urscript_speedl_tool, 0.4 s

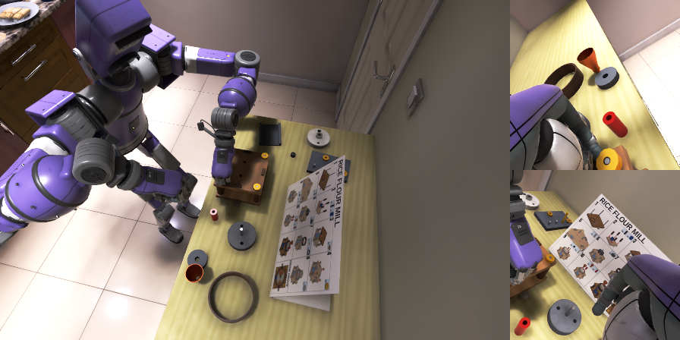R -198 625 330, -1 100 0, 99 0 13, 28, tips 15 17 124, 15 76 125, 6 44 74, -10 40 66. L -106 814 494, 0 100 -1, 7 1 100, 0, tips 9 -57 113, 17 -54 123, 7 -46 62, -10 -43 56. Base. Camera 1786, 1 83 55, 100 -1 0

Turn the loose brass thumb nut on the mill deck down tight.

speedl(in_tool([0.000, 0.000, 0.000, 0.00, 0.00, 0.00]), a=5) # right
rq_move(181) # right
set_thumb([0.000, 0.000, 0.000]) # right
set_index([0.000, 0.000, 0.000]) # right
set_middle([0.000, 0.000, 0.000]) # right
set_ring([0.000, 0.000, 0.000]) # right
speedl(in_tool([-0.013, -0.003, -0.003, 0.02, -0.01, -0.01]), a=5) # left
rq_move(255) # left
set_thumb([0.010, 0.000, 0.007]) # left
set_index([0.002, 0.006, 0.002]) # left
set_middle([0.000, 0.000, 0.000]) # left
set_ring([0.000, 0.000, 0.000]) # left
set_base([0.000, 0.000, 0.000])
